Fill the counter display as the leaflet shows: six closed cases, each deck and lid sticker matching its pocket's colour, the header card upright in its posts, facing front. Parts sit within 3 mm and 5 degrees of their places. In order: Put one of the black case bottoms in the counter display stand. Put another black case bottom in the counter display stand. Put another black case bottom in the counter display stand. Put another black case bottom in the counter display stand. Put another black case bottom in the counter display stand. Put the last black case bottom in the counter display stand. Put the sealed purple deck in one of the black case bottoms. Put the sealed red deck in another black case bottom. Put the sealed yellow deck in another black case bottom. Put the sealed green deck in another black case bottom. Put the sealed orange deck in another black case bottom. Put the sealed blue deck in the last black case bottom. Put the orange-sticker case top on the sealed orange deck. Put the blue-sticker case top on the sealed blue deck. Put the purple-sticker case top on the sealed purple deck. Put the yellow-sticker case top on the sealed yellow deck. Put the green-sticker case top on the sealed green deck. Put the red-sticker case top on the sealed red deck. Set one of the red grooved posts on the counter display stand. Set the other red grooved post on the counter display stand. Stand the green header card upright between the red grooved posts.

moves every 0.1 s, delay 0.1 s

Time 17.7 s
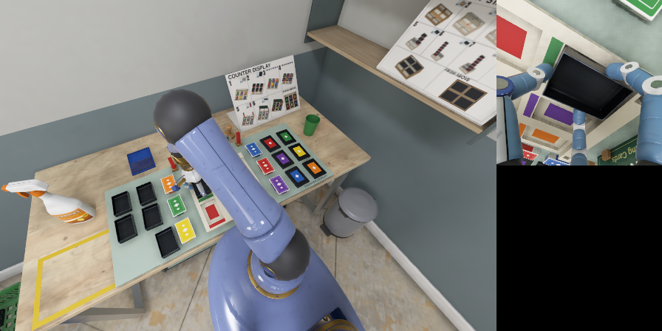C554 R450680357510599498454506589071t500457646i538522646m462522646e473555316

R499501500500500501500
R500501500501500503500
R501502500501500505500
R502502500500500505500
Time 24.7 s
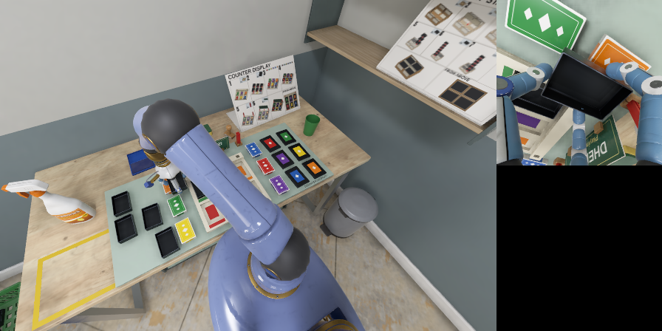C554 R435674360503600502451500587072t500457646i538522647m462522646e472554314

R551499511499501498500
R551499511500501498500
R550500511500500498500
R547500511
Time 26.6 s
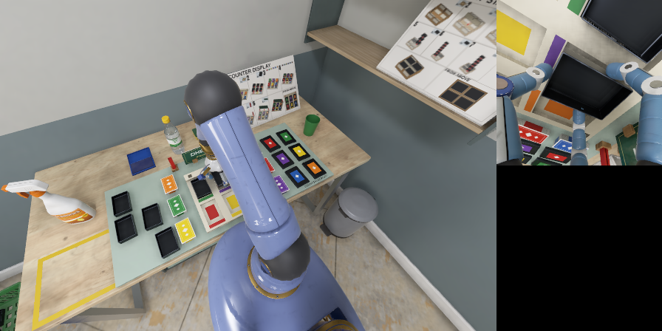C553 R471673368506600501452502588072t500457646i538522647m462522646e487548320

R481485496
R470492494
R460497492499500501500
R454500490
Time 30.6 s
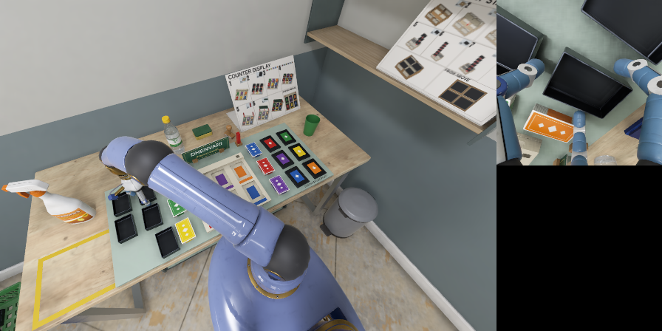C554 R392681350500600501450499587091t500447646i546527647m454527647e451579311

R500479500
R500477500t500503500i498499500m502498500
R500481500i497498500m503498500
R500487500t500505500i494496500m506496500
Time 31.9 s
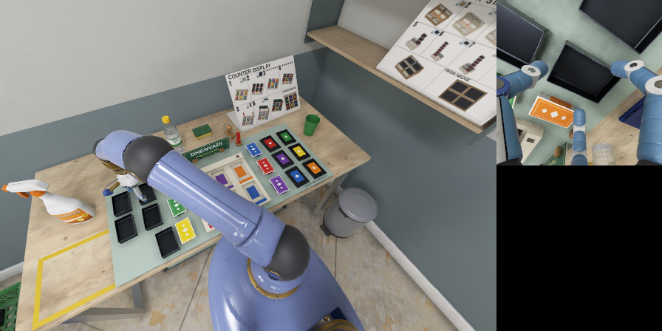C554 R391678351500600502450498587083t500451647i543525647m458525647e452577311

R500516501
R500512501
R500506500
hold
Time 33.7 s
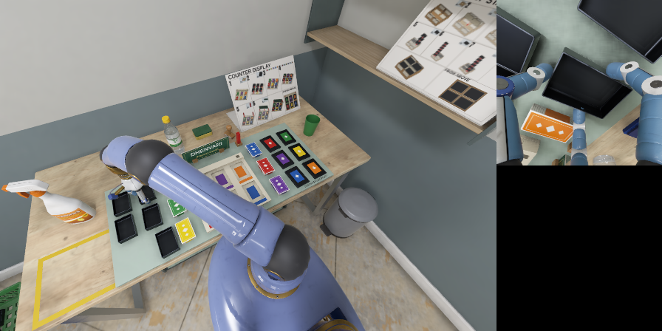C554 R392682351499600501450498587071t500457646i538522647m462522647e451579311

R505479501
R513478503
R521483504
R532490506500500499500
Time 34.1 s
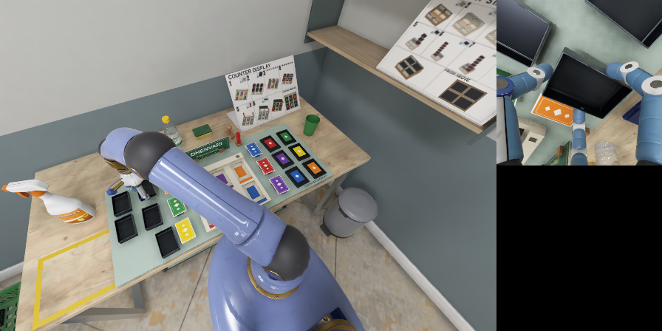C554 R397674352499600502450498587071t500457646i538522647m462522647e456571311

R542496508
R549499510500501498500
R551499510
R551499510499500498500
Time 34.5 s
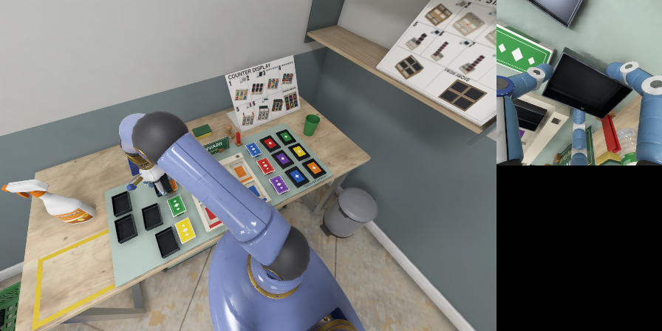C553 R420673357500600502451499587071t500457646i538522647m462522647e465560313

R552499511499500497500e519484504
R552500511
R551500510500501498500
R551499510500501498500
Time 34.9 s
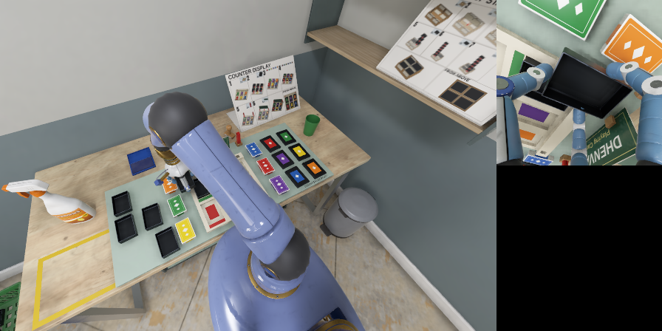C554 R443674361503600501452500588071t500457646i538522647m462522647e474553315

R551499511500500497500
R550500511499500497500
R548500510
R541502508500501498500
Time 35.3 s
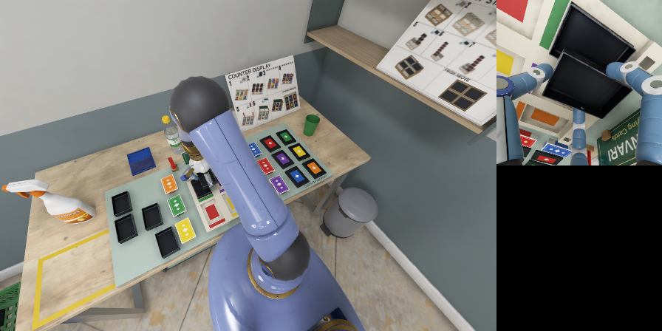C554 R465674366505600500452502588071t500457646i538522647m462522647e484549318

R532504507
R519509504
R509513502
R503509501
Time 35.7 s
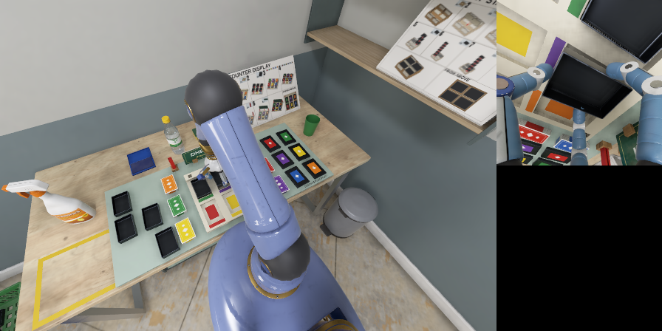C554 R472678367507600500453503588071t500457646i538522647m462522647e487550322

hold
hold
hold
R500501500
R500503501500501499500
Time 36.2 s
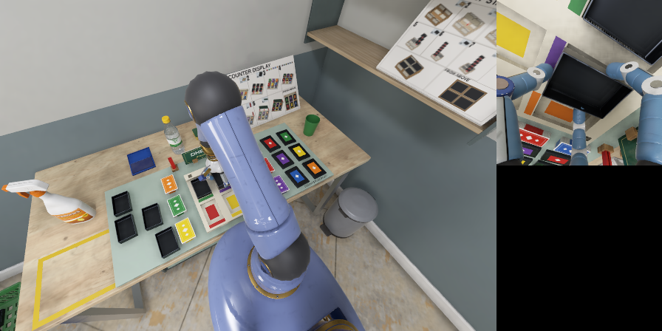C554 R472678368507600501453503588071t500457646i538522647m462522647e486550322

R500504501
R500503501
R501502500
R500502500
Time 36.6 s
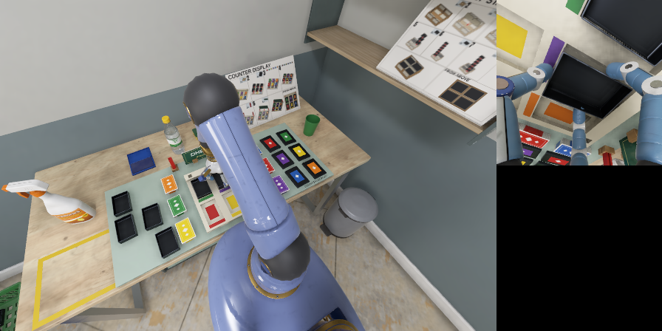C554 R473680368507600501453503588071t500457646i538522647m462522647e485551323

R499501500
R498500500
R497500501
R497501501
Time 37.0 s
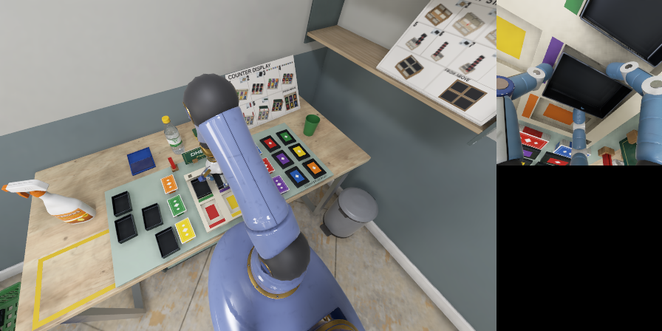C554 R472680368508600501453503588071t500457646i538522647m462522647e485552323

R499501500500500502500
R501501500501500504500
R502502500501500504500
R502502500500500504500
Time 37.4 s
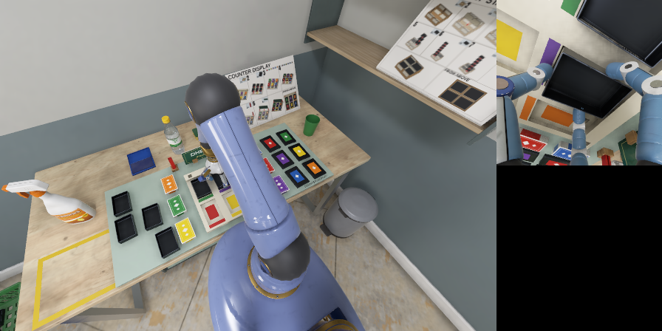C553 R472681368503600501453500588071t500457646i538522647m462521647e487551325

R502502500
R502502499t500503499i495499499m505498499
Rt500501500i498500500m502499500
Rt500499500i501500500m499500500
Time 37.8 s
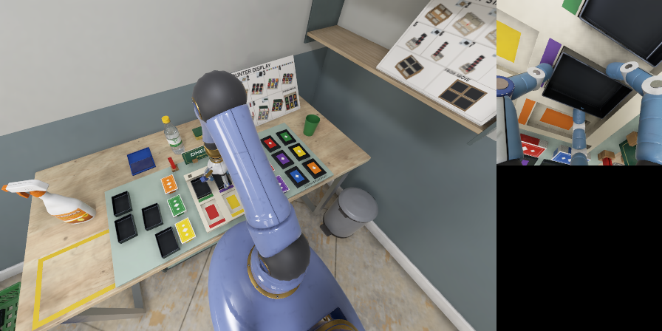C554 R472682368501600501453500588071t500457646i539522646m462522647e489551326

Rt500498500i501500500m499501500
Rt500498500i502501500m498501500
Rt500497500i502501500m498501500
R500500500t500494500i505503500m495503500
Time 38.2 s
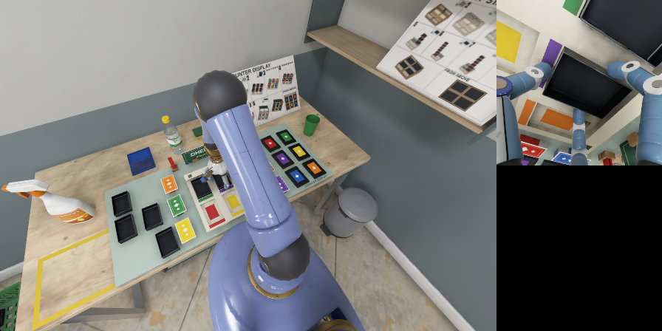C554 R472682368501600501453500588076t500454646i541523647m460523647e489551326

Ri504503500
hold
hold
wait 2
R500491500
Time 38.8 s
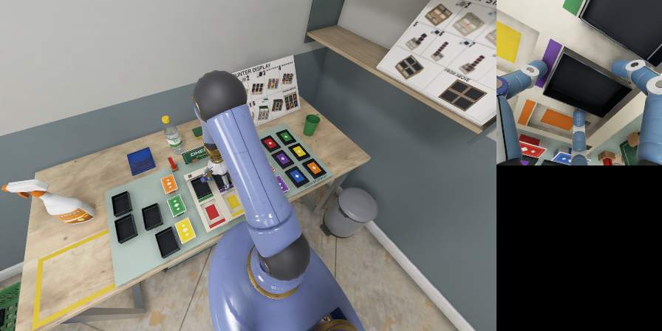C554 R472682368501600501453500588086t500449646i544525647m456525647e489551326

R499484499t500499500
R493486495
R487493491
R477497485
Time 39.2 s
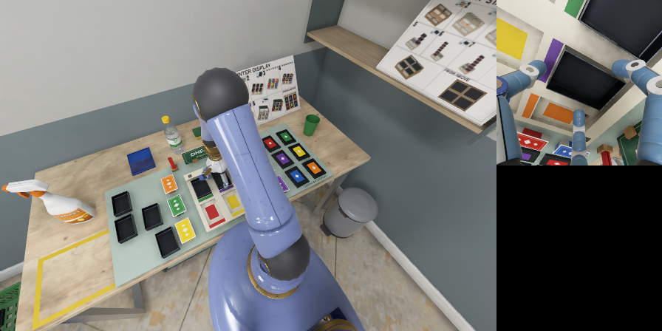C553 R470677366501600501453500588086t500449646i544525647m456525647e488548321

R468498479
R462499475
R460500473500501501500
R460500472
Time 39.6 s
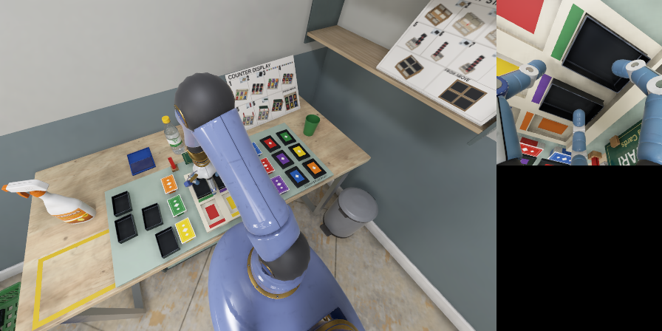C554 R453676355501600501454499589086t500449646i544526647m456525647e481548315

R460500472
R459500473
R458500473
R458500472500501500500
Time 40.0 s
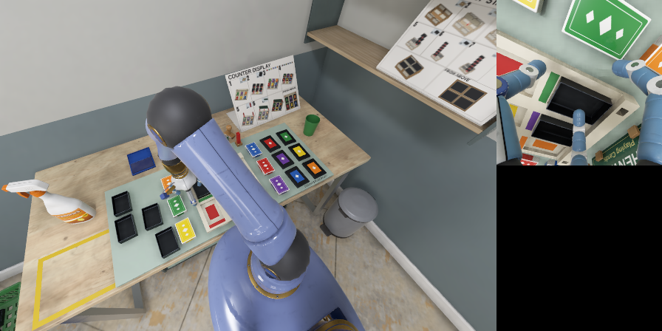C554 R437676345501600501454499589086t500449646i544526647m456525647e471550307

R459500472
R460500473
R460500473
R463499475
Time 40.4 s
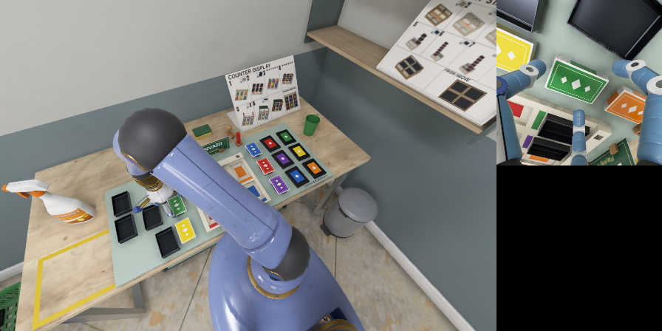C554 R419676332501600501455499589086t500449646i544526647m456525647e463555299

R468500479
R479502486
R488503492
R495502496
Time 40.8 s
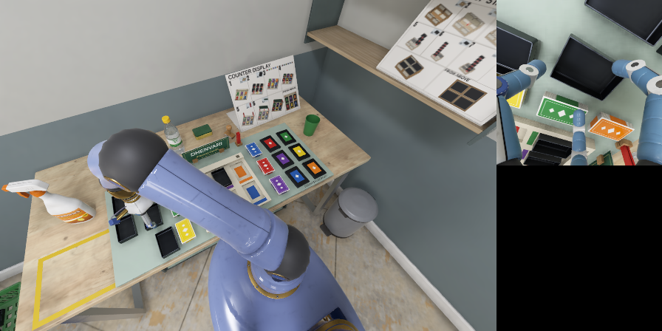C553 R407677324501600501455499589086t500449646i544526647m456525647e458558295

hold
R500500500
hold
R500501500
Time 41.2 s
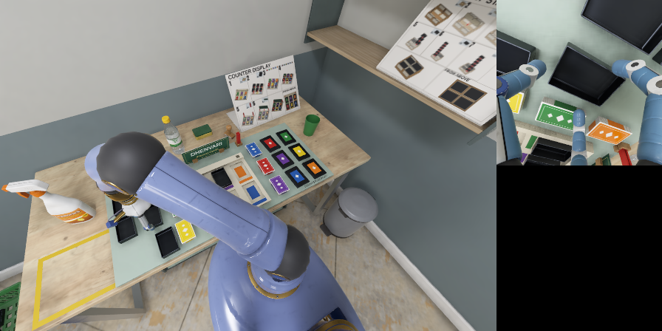C554 R406677323500600501455499589086t500449646i544526647m456525647e458558295

R500507500499501501500
R499513500499500502500
R500514501
R500512500
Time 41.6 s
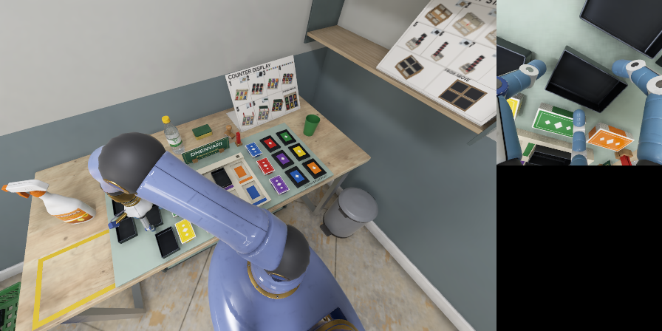C554 R406683324499600500455499589086t500449646i544526647m456525647e456561297

R500507500
hold
hold
Rt500503500i498499500m503499500
Rt500509500i493496500m507496500
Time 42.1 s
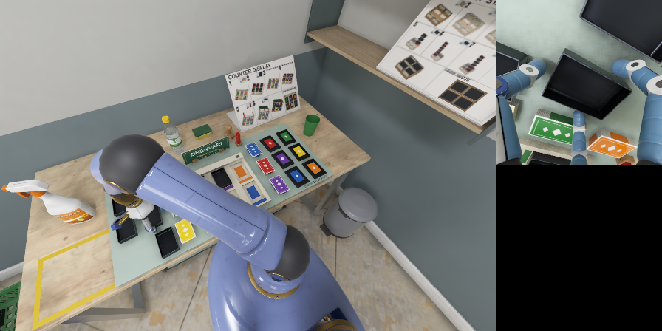C554 R406684324499600500455499589086t500449646i544525647m456525647e456562297

Rt500512500i490494500m510494500
Rt500511500i490494500m510494500
Rt500502500i497498500m504498500
Rt500502499i495497499m505497499
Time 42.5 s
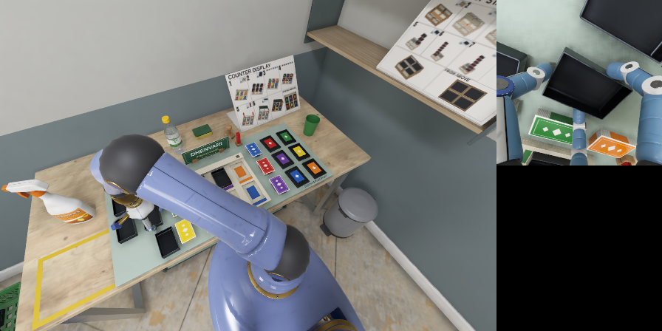C554 R406684324499600500455499589072t500456646i538522647m462521647e456562297

hold
Ri495498499
Rm505498499
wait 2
R500498500
R500495500
R502487501
R505479503
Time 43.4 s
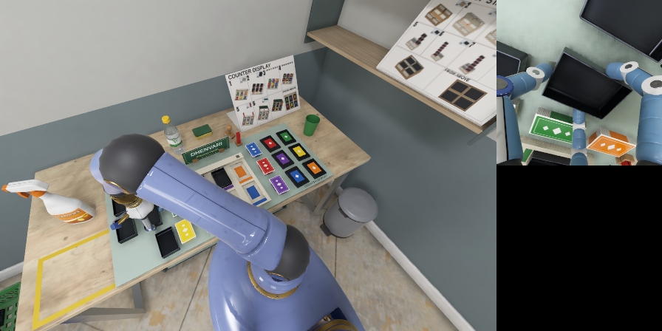C554 R406681324499600500455499589072t500456646i538522647m462522647e457560297

R511478507
R518482511
R527490517500500499500
R535496522
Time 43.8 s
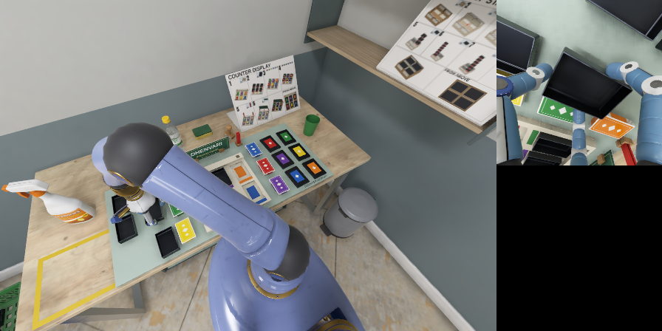C553 R414674329499600501455499589072t500456646i538522647m462522647e464553298

R541499526500500498500
R543500527
R543500527500499498500
R543499527e516494513
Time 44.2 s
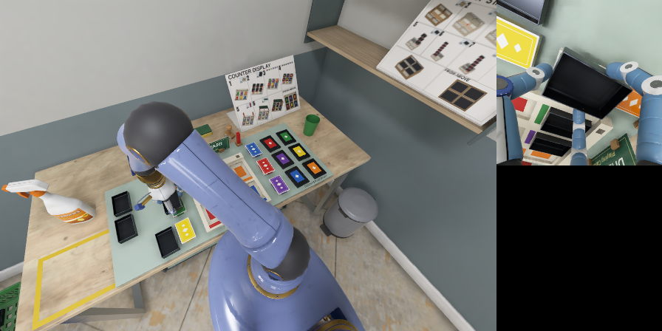C554 R432674340501600501454500589072t500456646i538522647m462522647e472549305

R543500527e516495513
R544500527500500498500
R544500528
R542500527500499499500
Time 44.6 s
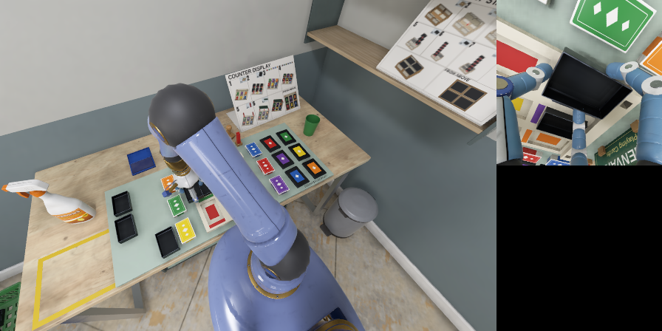C554 R450674351502600500454501589072t500456646i538522647m462522647e480547311

R543500527500499498500
R543500527
R543500527
R543500527500500499500
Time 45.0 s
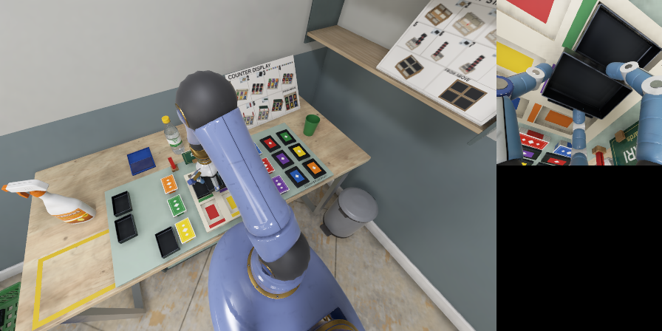C554 R472674365504600500453502588072t500456646i538522647m462522647e489546319

R543500527500500498500
R541500526
R534502522500499499500
R526505517
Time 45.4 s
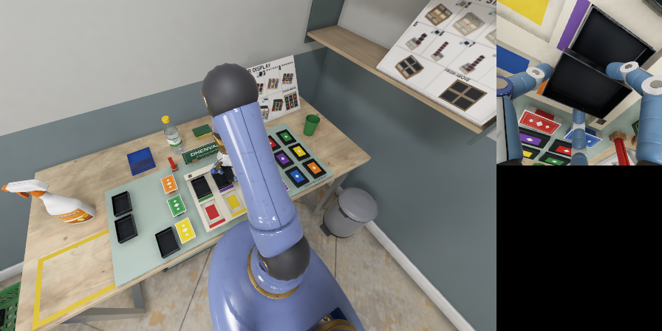C554 R489674376506600500453503588072t500456646i538522647m462522647e496548326

R516510510501500499500
R507512505
R503508501
R501502500
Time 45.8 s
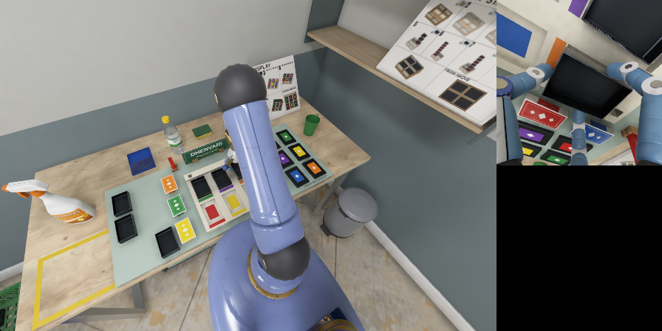C554 R494678379507600500453503588072t500456646i538522647m462522647e497551330

hold
hold
R500502501500500499500
R500504503500500498500
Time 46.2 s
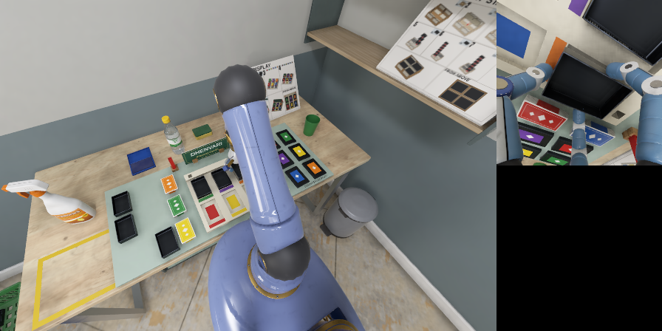C553 R494679379507600500453503588072t500456646i538522647m462522647e497551330

R500504502500500498500
R500503500
R500502500
hold
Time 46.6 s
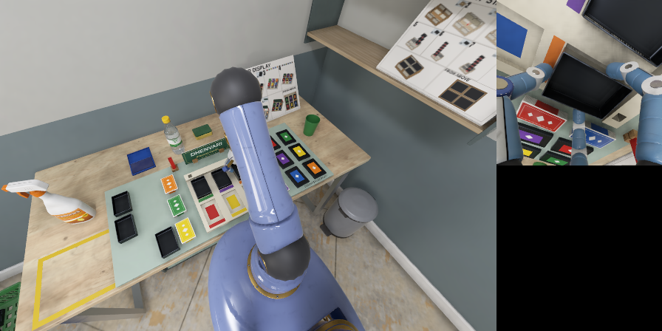C553 R494680379509600500453504588072t500457646i538522647m462522647e495553331

R499501500
R498501501
R497501501
R497502501
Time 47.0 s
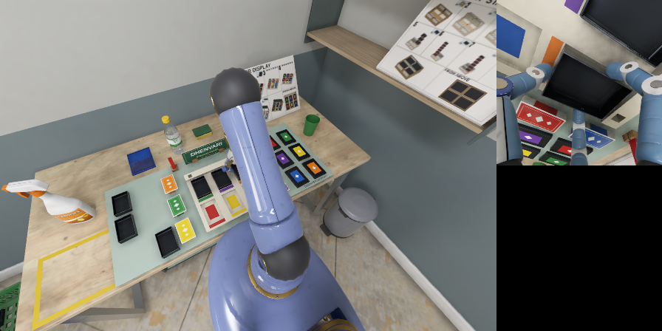C554 R493681380509600500453504588072t500456646i538522647m462521647e495553331

R499502500501499502500
R501502500501499504500
R502502500500500504500
R502502500500500504500
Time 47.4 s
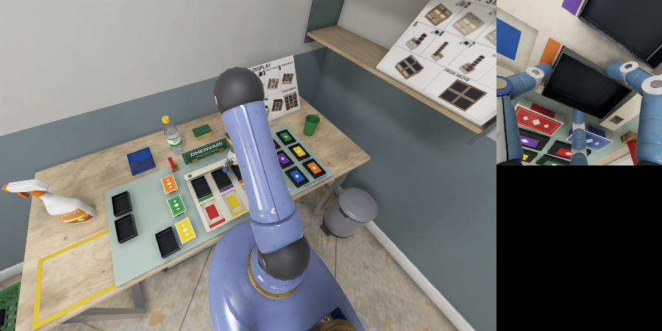C553 R493682380504600501452501588072t500456646i538521646m462521647e498553332

R502503499
R502503499t500503500i497499500m503499500
Rt500501500i498499500m501499500
Rt500499500i500499500m499500500
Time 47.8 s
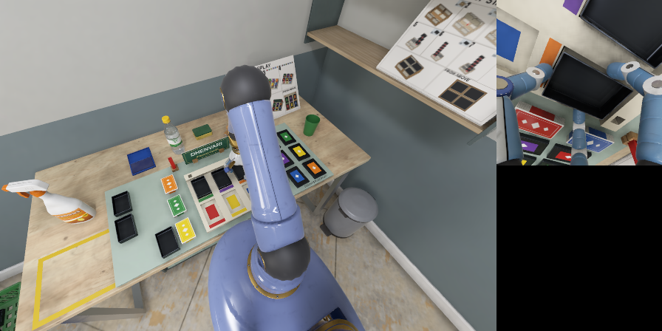C553 R494682380502600501452500588073t500456646i539522646m461522647e500553333

Rt500498500i501500500m499500500
Rt500497500i502500501m498501500
Rt500497500i502501501m498501500
Rt500494500i505503501m494503500
